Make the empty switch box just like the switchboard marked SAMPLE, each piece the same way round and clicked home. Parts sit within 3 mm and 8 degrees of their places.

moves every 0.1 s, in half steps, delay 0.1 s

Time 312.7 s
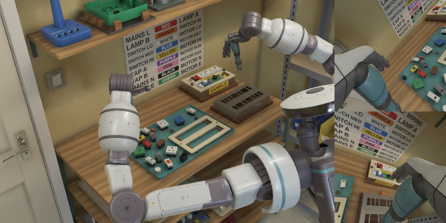C533 R568722693500600500469500595119t521486652i530630654m506630655e683713660 L446734600500600501531501405119t521513652i530370654m506370654e455744481

hold
Ri499500500m500498500
Ri497500500m500476498
Ri494500500m501446482
Ri493500499m502434454
Rm502453449
Rm502480464
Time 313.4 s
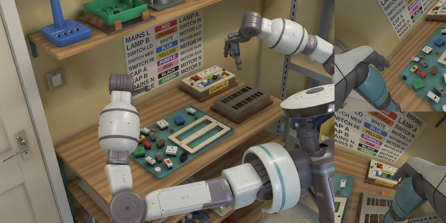C533 R568722693500600500469500595086t521486652i522626654m507559612e683713660 L446734600500600501531501405119t521513652i530370654m506370654e455744481

hold
Rm500498492
Rm500500494
hold
R500502500
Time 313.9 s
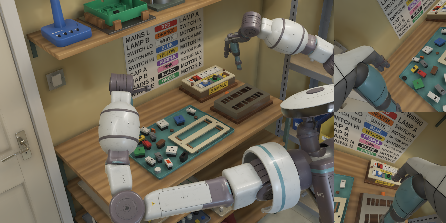C533 R568722693500600500469500595083t521486652i522625654m508554593e683713660 L446734600500600500531501405119t521513652i530370654m506370654e455744481

Re503498500 L500502500e500500500
hold
Re504490499 Le500500500
Re504492499 Le500502500
Re506486497 Le501500501
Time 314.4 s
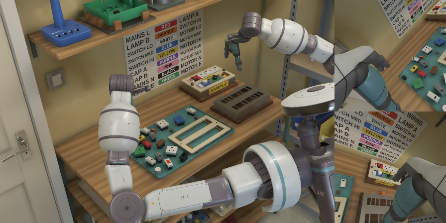C533 R568722693500600500469500595083t521486652i522625654m508555593e683711660 L446733600500600501531501405119t521513652i530370654m506370654e455744481

Re506490500 Le500502500
Re507484499 Le501500501
R500504500e507486499 L500504500e501502501
Re509482497 Le503504500
Re509482497 Le504502502
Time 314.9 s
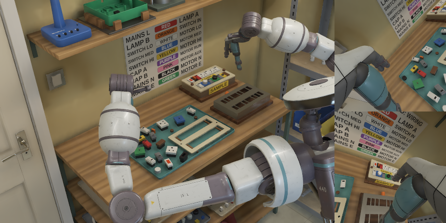C533 R568723693500600500469500595083t521486652i522625654m508555593e685708659 L446734600500600501531501405119t521513652i530370654m506370654e455745482

Re509480497 Le504500502
R500502500e509482497 Le504500502
Re507484499 Le504502502
R500500500e506482497 L500500500e506500500
Re506482497 L500502500e507500502
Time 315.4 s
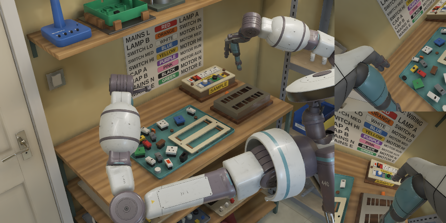C533 R568723693500600500469500595083t521486652i522625654m508555593e687703659 L446734600500600501531501405119t521513652i530370654m506370654e456745482

Re507480496 Le508498500
Re507476496 Le510496499
Re509474495 Le510496499
R500502500e507476496 Le510496499
Re506478495 Le510494499
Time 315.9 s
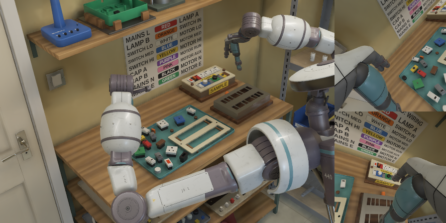C533 R568723693500600500469500595083t521486652i522625654m508555593e688697658 L446734600500600501531501405119t521513652i530370654m506370654e459744482

Re506476495 L500502500e511492498
R500500500e507474493 Le513492496
Re506474492 Le513490496
Re506472492 Le514488495
Re505470490 Le514488495
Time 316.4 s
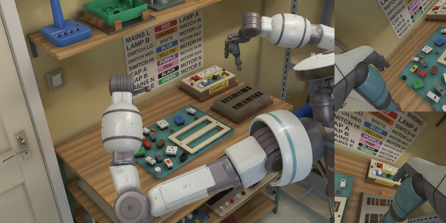C533 R568723693500600500469500595083t521486652i522625654m508555593e690690656 L446734600500600501532501405119t521513652i530370654m506370654e462742480

Re505470490 Le514486495
Re503472489 Le514486495
Re503470486 Le516484493
Re503466483 Le517482492
R500498500e502462482 L501500499e517480492
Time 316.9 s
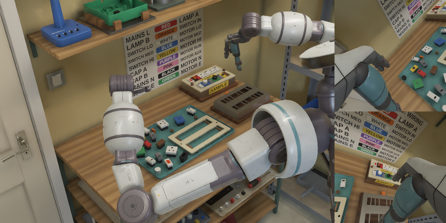C533 R568723693500600500469500595083t521486652i522625654m508555593e691682653 L446734600500600501532501405119t521513652i530370654m506370654e466739479

Re502464479 Le517482492
Re502468482 Le516484493
Re501474483 L500498500e513486496
R500500500e500480486 L500500500e510488496
R500496500e502482487 Le509488497
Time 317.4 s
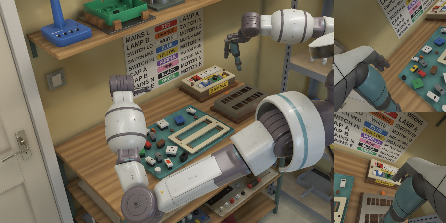C533 R568723693500600500469500595083t521486652i522625654m508555593e691674648 L446734600500600500532500405119t521513652i530370654m506370654e470735477

Re500484489 L500496500
R501498499
R500494500e500492494 L500496500e503496500
Re502494496
hold
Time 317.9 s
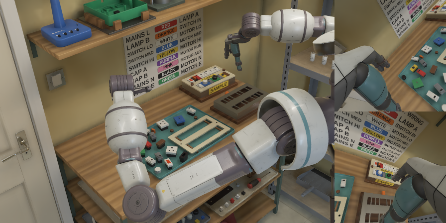C533 R568723693500600500469500595083t521486652i522625654m508555593e691672646 L446734600500600501532501405119t521513652i530370654m506370654e471733476

hold
hold
hold
hold
B500501502
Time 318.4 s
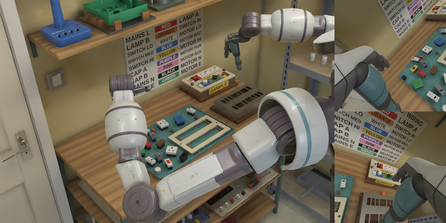C533 R568723693500600500469500595083t521486652i522625654m508555593e691672646 L446734600500600501532501405119t521513652i530370654m506370654e471733476

R500498500 B502506510
B503513522
B505521534
B506527544
B507532552
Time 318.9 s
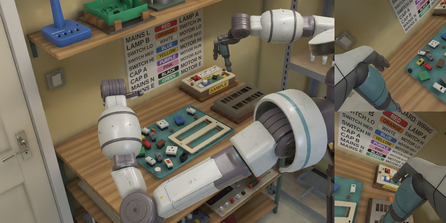C533 R540723685499600500459500591083t521486652i522625654m508555593e671672650 L428734580499600500541501409119t521513652i530370654m506370654e466733462

B508535558
B508536560
B508535559
B507533554
B506529548
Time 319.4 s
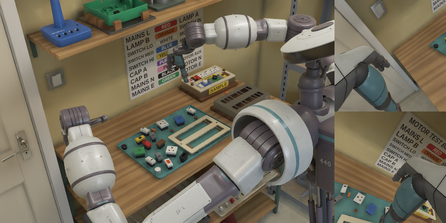C533 R491723663500600500443500582083t521486652i522625654m508555593e622672653 L401734538500600501557501418119t521514652i530370654m506370654e461733427

B505523539
B504517528
B502509516
hold
hold
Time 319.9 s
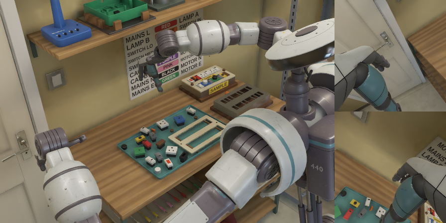C533 R470723649500600500436500577083t521486652i522625654m508555593e601672651 L391734517500600501565501424119t521514652i530370654m506370654e461734412

hold
hold
hold
hold
hold
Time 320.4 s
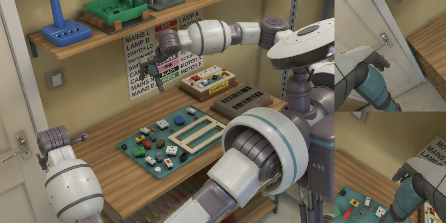C533 R470723649500600500436500577083t521486652i522625654m508555593e602672651 L392734517500600501564501424119t521514652i530370654m506370654e461733412

hold
hold
R501502499
R499510493499494499500
R501524483499486496500
